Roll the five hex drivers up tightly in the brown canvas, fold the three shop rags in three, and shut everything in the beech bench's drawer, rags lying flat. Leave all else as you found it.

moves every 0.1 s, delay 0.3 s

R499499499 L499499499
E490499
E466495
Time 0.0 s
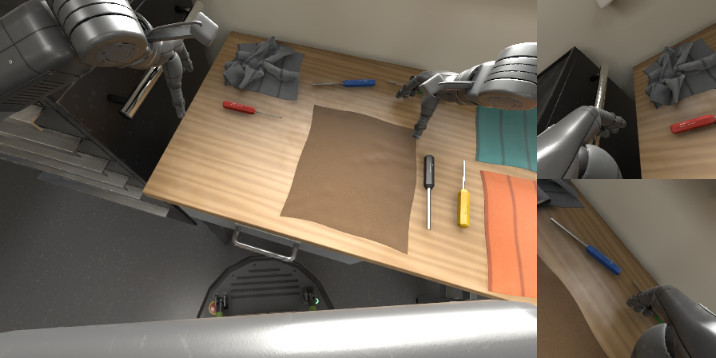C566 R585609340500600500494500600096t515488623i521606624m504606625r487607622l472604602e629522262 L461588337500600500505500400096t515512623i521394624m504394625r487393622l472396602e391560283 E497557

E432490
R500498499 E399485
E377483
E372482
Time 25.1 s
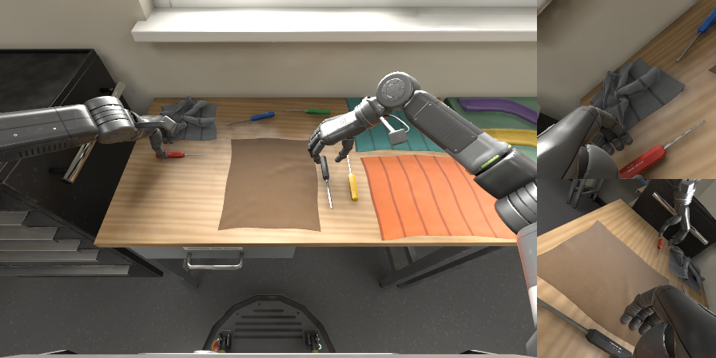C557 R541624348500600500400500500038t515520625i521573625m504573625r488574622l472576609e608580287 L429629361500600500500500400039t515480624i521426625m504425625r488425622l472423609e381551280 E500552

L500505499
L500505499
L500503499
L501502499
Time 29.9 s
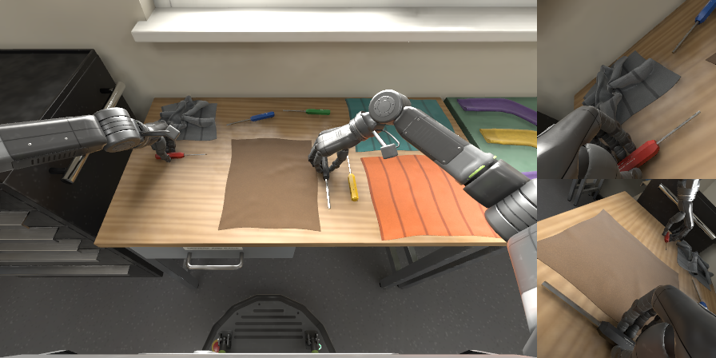C557 R541634348500600500400500500015t516532624i521562625m504561625r487557622l472558609e606584286 L429635361500600500500500400017t515471625i521439626m504439625r487443622l472442609e382554281 E500552

Rt499509497i500494498m500496498 Li499512496m500507497r501504498l501501500
Rt499506498i500496499m500497499r501498499 Lr501504498
hold
hold
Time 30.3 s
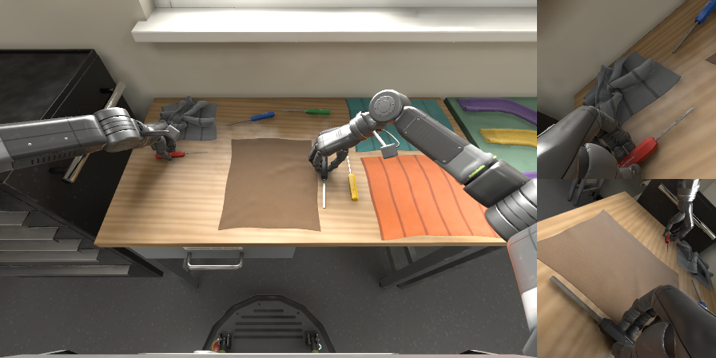C557 R541634348500600500400500500014t516533625i521562625m504561625r487557622l472558609e606584286 L429634361500600500500500400013t516467624i521438625m504440625r487443622l472442609e382554281 E500552

R501498500 L500498499
R501496500 L500495499r500502499
R501491499t498508498r500499500 L501491500t500483494i500510497m501506498
R500487499m501497499 L501489499t499492497i500505498m500502499
R500484500t500504499 L500485499t499499499i500502499r500499501
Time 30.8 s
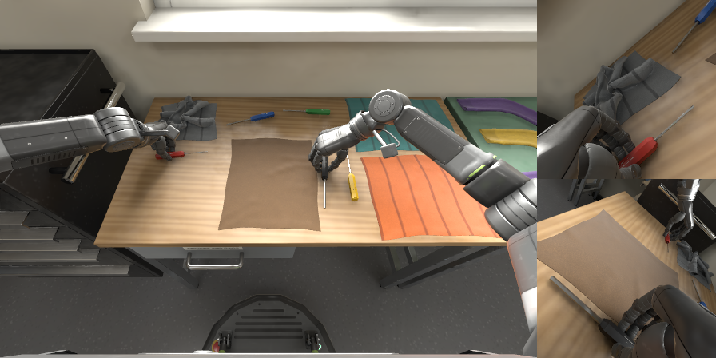C557 R542634348500600500400500500014t516533624i521562625m504560625r488556622l472558609e606584286 L429634361500600500500500400012t516467624i520439625m504441625r488444621l473443609e382554281 E500552

R500482500t501504499m500499500r500499500 L499482499t500503501i500499501m500500501l500501500
R500482499t501504499i500498500m500499500l500499500 L500482499t501501501
R500485498t500499502i501498501m500497501r500496500l500495500 L501485499t500505503i500497502m500499502r500502500l500502500
Rt500498502m500497501r500496500 L501491500t500502502i500502501m500503501r500505500l500504500
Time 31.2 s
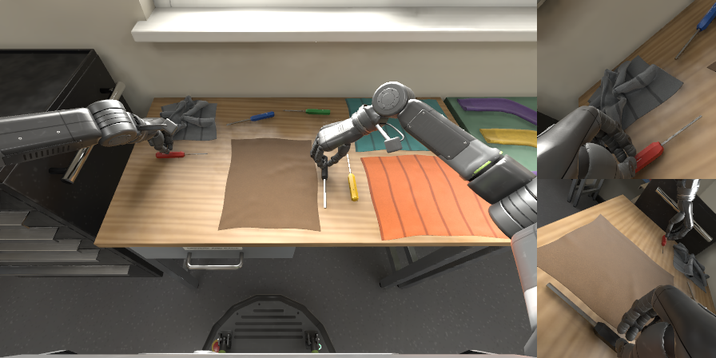C557 R542629348500600500400500500004t514540623i520559624m504557624r488556622l472558609e607583287 L429629361500600500500500400000t515459621i521444623m504444623r488445621l473443609e381552280 E500552

Rt500500502i500497501m500496501 Lt500499501i500504500m500504500
Rt500503500i500495500m500495500l501499500 L500499499t500496501i500506500m500506500l500502500
Rt500503500i500494500 Lt500496500i500505500
Rt501507498i500495499m500498499 Lt500498499i500501499m500501500
